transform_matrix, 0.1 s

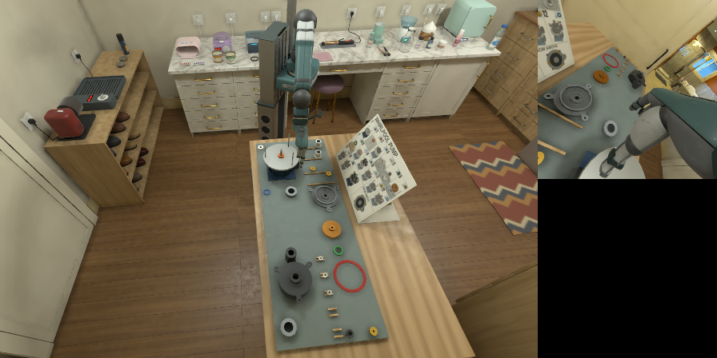R 276 -623 1077, -1 0 -100, 32 -95 -1, 72, tips 15 -12 123, 15 105 124, 7 44 74. Base. Camera 455 -1424 1921, -24 58 -78, 93 38 0
matrix: 0.948 0.318 -0.010 0.276 0.318 -0.948 0.002 -0.623 -0.008 -0.005 -1.000 1.077; gripper: 0.072; thumb: 0.015 -0.012 0.123; index: 0.015 0.105 0.124; middle: 0.007 0.044 0.074
base: 0.000 0.000 0.000

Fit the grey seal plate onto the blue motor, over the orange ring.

matrix: 0.889 0.454 -0.064 0.318 0.452 -0.891 -0.034 -0.635 -0.072 0.002 -0.997 1.072; thumb: 0.016 -0.012 0.123; middle: 0.007 0.044 0.075
